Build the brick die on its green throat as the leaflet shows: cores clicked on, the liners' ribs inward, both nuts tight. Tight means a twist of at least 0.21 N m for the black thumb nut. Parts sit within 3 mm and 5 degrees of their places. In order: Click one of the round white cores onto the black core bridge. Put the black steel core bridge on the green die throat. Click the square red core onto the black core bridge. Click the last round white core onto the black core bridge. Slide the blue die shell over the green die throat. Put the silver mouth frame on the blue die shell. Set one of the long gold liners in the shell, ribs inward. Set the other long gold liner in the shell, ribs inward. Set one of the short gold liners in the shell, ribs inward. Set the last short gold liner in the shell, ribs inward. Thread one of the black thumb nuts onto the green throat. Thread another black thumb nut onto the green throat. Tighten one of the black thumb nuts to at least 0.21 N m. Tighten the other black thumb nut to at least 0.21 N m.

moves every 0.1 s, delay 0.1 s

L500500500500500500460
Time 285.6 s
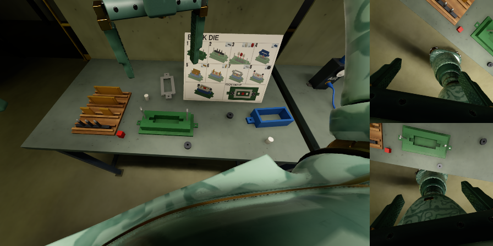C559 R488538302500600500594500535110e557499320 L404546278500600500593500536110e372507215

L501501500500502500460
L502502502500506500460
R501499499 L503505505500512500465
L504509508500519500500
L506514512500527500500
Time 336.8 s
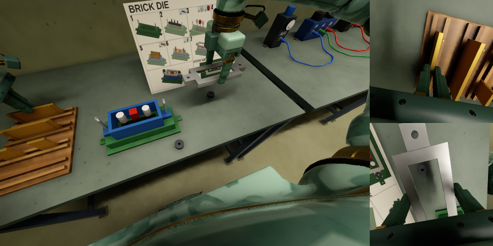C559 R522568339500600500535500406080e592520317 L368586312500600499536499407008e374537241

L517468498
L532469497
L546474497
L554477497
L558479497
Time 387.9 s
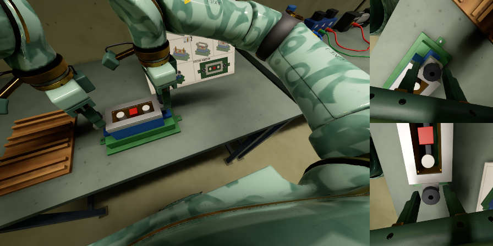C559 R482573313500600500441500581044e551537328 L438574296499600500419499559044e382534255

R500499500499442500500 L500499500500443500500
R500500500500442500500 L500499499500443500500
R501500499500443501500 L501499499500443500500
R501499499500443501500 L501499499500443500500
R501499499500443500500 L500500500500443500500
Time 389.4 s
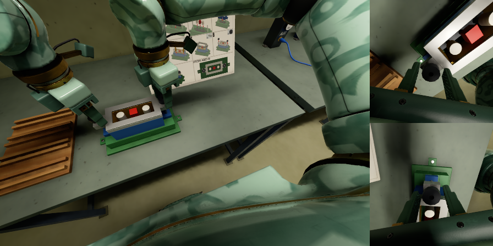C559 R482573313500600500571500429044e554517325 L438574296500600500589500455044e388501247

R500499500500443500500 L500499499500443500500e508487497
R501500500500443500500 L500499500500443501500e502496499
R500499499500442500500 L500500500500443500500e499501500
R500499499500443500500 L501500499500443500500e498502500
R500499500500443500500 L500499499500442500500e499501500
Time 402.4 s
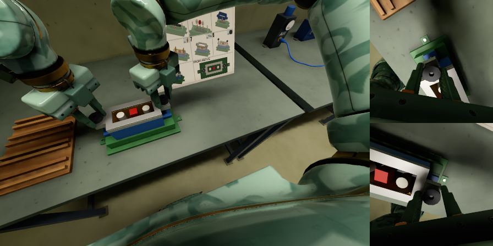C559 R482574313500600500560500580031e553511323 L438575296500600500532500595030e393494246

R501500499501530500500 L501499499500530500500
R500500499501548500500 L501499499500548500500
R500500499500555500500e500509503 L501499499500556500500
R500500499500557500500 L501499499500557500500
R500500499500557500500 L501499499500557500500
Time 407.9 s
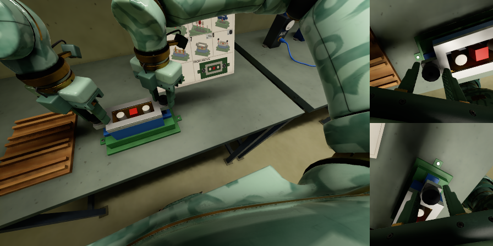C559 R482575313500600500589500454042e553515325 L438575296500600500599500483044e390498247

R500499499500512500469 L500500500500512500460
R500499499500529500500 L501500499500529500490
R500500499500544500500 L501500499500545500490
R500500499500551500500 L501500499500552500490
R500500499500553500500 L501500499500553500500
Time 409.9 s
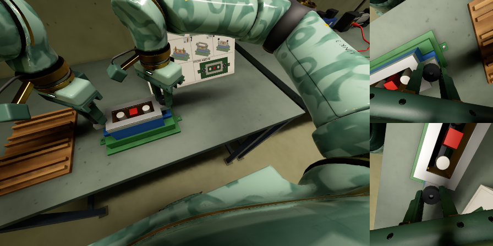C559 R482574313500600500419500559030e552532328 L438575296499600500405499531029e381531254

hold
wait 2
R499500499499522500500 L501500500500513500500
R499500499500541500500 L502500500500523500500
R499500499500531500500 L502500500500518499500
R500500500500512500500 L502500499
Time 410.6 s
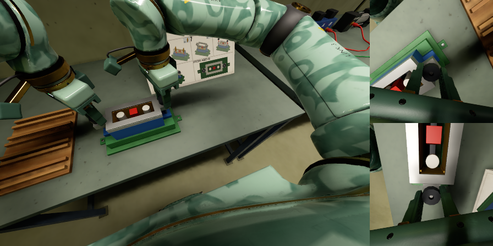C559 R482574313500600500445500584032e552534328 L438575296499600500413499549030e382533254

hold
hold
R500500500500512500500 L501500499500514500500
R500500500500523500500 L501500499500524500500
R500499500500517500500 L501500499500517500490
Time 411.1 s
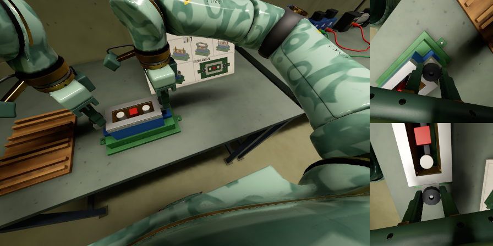C559 R482574313500600500460500592032e551535328 L438575296500600501421499561031e382535254

L501500499500507500490
L501500499500502500490
hold
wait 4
R500499500500512500500 L501500499500513500500
R500499500500522500500 L501500499500523500500
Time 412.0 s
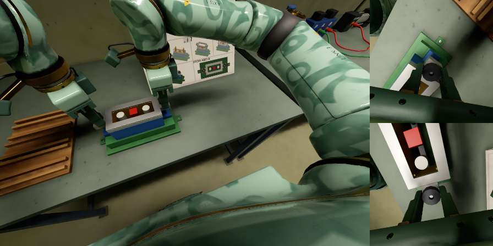C559 R482574313500600500469500595031e551536328 L438575296499600501428499569031e382536254

R500500500500516500500 L501500499499517500500
hold
hold
R500500500501512500500 L501500499500512499500
R500500500501522500500 L501500499500523499500
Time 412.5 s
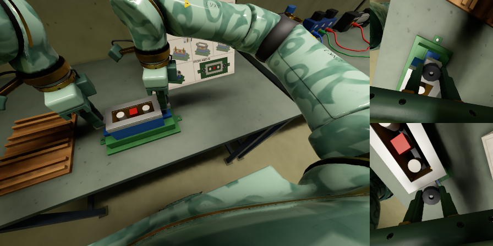C559 R482574313500600499491501600030e551538328 L438575296499600500445499583031e382538255

R500500500500517500500 L501500499500517500500
hold
L501500499500500500490
hold
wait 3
L501500499500500500515
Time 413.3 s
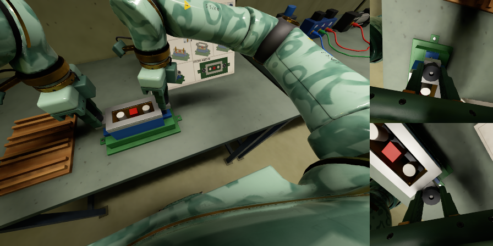C559 R482574313500600500512500599031e550539328 L438575296500600501464499593029e383540255

hold
hold
hold
L500499500500489500500
L500499500500471500500
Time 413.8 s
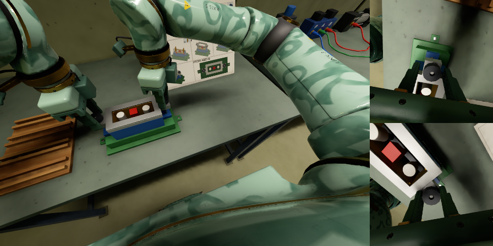C559 R482574313500600500512500599031e550539328 L438575296500600500464499593044e383540255

L500499499500459500500
L500499499500455500500
L500500500500454500500
L501500500500454500500
L500499500500465500500
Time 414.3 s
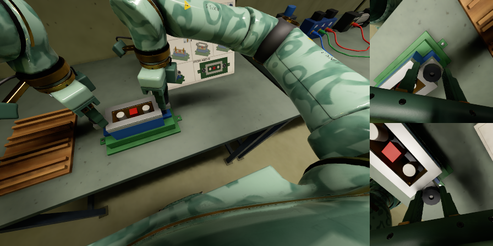C559 R482574313500600500512500599031e550539328 L438575296499600500411499546044e381532254

L500499500500484500500
hold
hold
L501499499500500500460
L501499499500500500460
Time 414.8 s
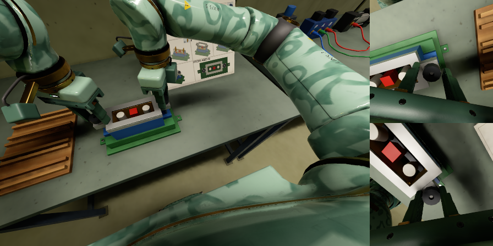C559 R482574313500600500512500599031e550539328 L438575296499600500401499516044e381529253

L500500500500500500460
L501500500500501499490
L501500499500503499490
L501500499500512500490
L501500499500521500500
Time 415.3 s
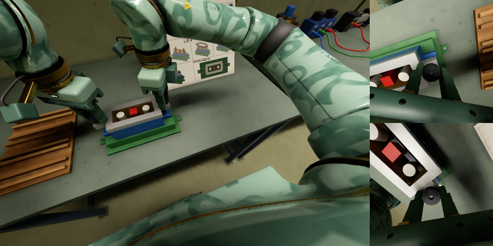C559 R482574313500600500512500599031e551539328 L438575296500600500401500517031e381529253

L501500500500516500500
hold
hold
hold
hold
R500499500500501500514
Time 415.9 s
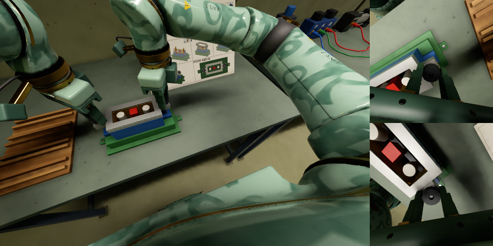C559 R482574313500600500512500599031e551539328 L438575296499600500407499537029e381531253

hold
hold
hold
R501500499500489500500
R501500499500471500500
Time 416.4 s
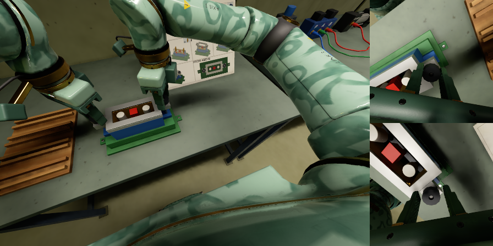C559 R482574313500600500511500599045e550539328 L438575296499600500407499537029e381531253

R501500500500459500500 L502500500500500499500
R500499500500455501500
R500499500500454501500
R501499500500454500500e502492500
R501500500500465500500
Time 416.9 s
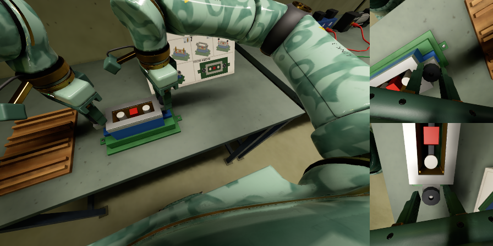C559 R482574313500600500436500577045e552534328 L438575296500600500407500537029e381531253

R501500500500484500500
R501499499
hold
R500499500500500500460
R501500500500500500460
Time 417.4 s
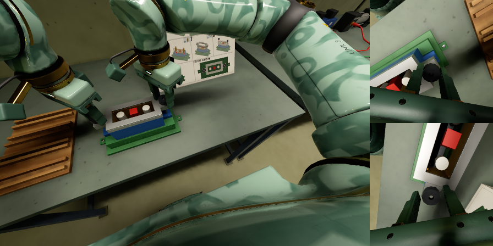C559 R482574313500600500420500561043e552532328 L438575296500600500407500537029e381531253

R500500500500500500470
hold
R500500500500502500500
R500500500500512500500
R500500500500521500500
R500500500500516500500
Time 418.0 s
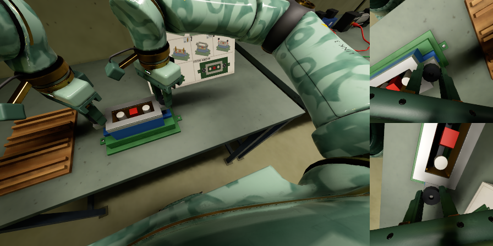C559 R482574313501600500425501566030e552533328 L438575296500600500407500537029e381531253

hold
hold
R500500500500514500500 L502500500500512500500
R500500500501525500500 L502500500500522500500
R500500500501518500500 L501500499500517500500
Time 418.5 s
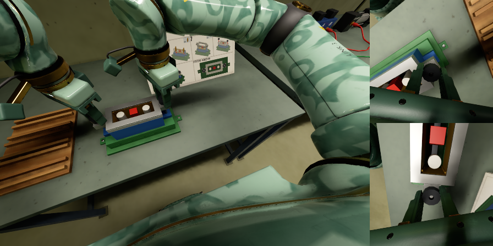C559 R482574313501600499440501580031e552534328 L438575296499600500410499543030e382532254

R500500500500507501500 L501499499500507500500
hold
R500500500500501500500
R500500500500503500500 L501499499500504499500
R500500500500513500500 L501499499500514499500
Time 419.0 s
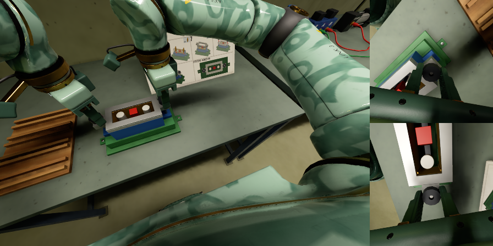C559 R482574313500600500454500589032e552535328 L438575296499600500417499555030e382533254

R500500500500521500500 L501499499500522500500
R500499500500516500500 L502500499500517500500
L502500499
hold
hold
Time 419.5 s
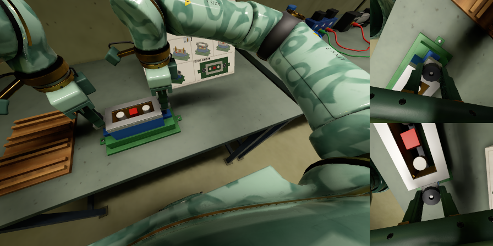C559 R482574313500600499474501597031e551537328 L438575296500600500431499572031e382535254

R500499500501512500500 L501500499500514500500
R500499500501523500500 L501500499500524500500
R500500500500516500500 L501500499500517500500
R500500500500505500500
hold
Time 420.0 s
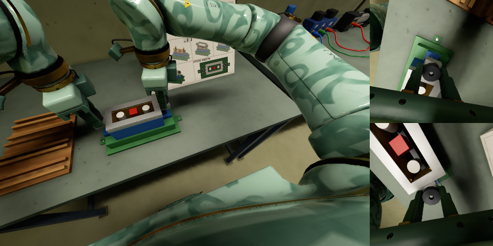C559 R482574313500600500495500600030e551538328 L438575296500600501448499586031e382538255

hold
R500500500500501500515
hold
hold
hold
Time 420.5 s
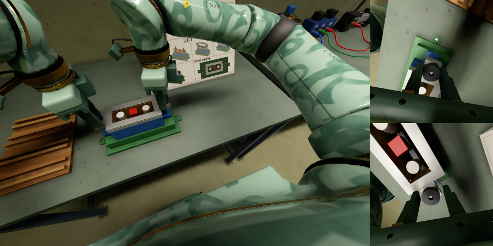C559 R482574313500600500496500600044e551538328 L438575296500600501449499586030e382538255

R501499499500490500500
R501499499500471500500
R500499499500458500500
R500499499500455500500
R501499500500455501500
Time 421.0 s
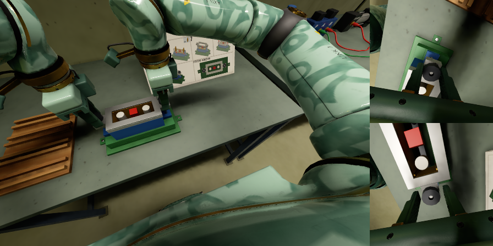C559 R482574313501600500459500591044e551535328 L438575296500600501449499586030e382538255

R501499500500454501500
R501500499500465500500
R500499499500484500500
hold
R500499500500500500500
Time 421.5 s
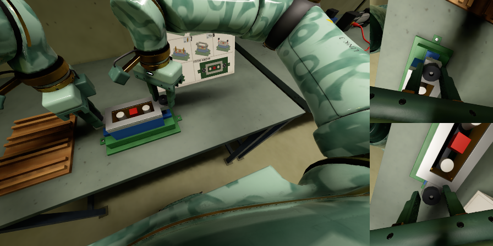C559 R482574313500600500412500547044e553530328 L438575296500600501449499586030e382538255

R501500500500500500460
R501500499500500500460
R500500500500500500469
hold
R500500500500502500500
R500500500500513500500
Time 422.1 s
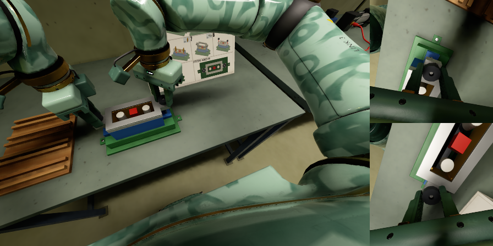C559 R482574313500600500411500546031e553530328 L438575296499600501449499586030e382538255

R500500499500522500500
R500499499501516500500
hold
R500499500500501500500
hold
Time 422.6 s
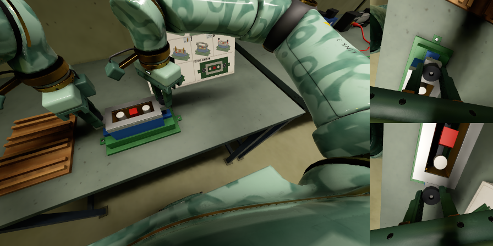C559 R482574313500600500424500565030e552532328 L438575296499600501449499586030e382538255

R500499500500502500500 L501500499500502500500
R500499500500512500500 L501500499500512500500
R500499499500521500500 L501500499500521500500
R500499499500517500500 L501500499499516499500
R500500499500508500500
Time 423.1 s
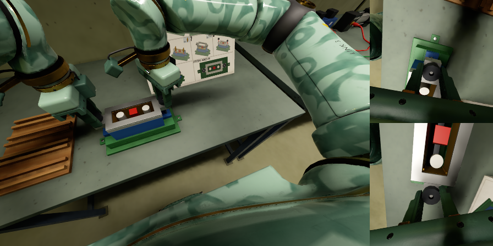C559 R482574313500600500434500575031e552533328 L438575296499600501464499593029e382539255

L500499499500503500500
R500500500
L500499499500501500515
hold
hold
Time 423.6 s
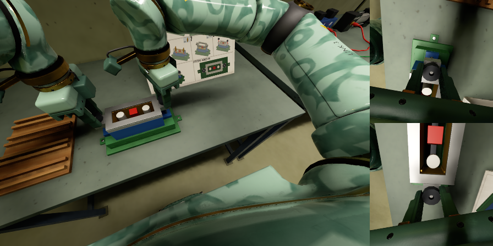C559 R482574313500600500439500579031e552533328 L438575296500600500469500595031e382540255

L500500499
L500500499500497500500
L500500500500481500500e501497500
Re499504500 L500499500500464501500
L500499500500456500500
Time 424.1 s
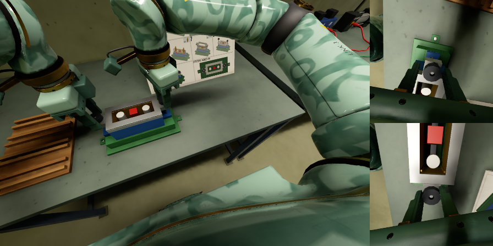C559 R482574313500600500439500579031e552533328 L438575296500600500457500591044e382540255

L501500500500455500500
L500500500500454500500
L500499499500457500500
L500499499500474500500
hold
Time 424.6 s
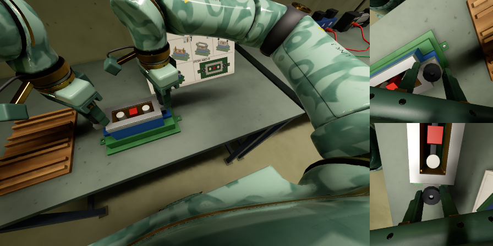C559 R482574313500600500439500579031e552534328 L438575296500600500404500528044e381531253

hold
L500499500500500500460
L500500500500500500460
L502500500500500500469
hold
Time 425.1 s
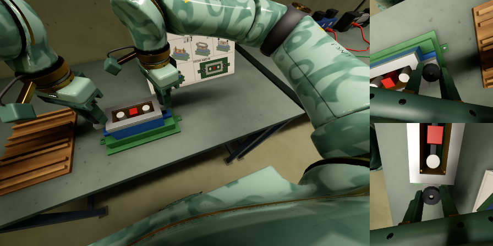C559 R482574313500600500439500579031e552534328 L438575296500600500402500521031e381530253

L501500500500503500500
L501500499500513500500
L501500499500521499500
L501500500500516499500
hold
